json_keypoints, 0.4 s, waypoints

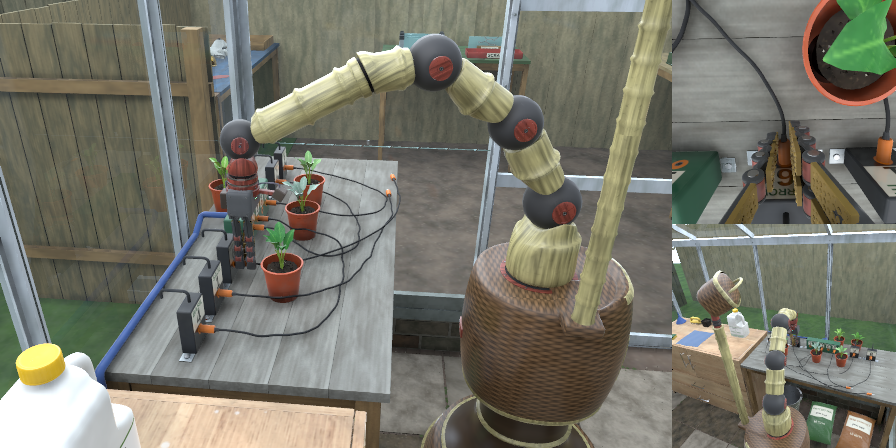R 705 189 50, 2 1 -100, -6 100 0, 13. Base. Camera 345 1241 691, 13 -88 -45, -99 -15 0
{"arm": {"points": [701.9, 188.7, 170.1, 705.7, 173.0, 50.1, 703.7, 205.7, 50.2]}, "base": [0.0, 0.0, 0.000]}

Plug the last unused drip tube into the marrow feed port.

{"arm": {"points": [705.5, 187.1, 171.5, 713.4, 177.4, 51.7, 712.4, 197.4, 51.7]}, "base": [0.1, 0.0, 0.000]}
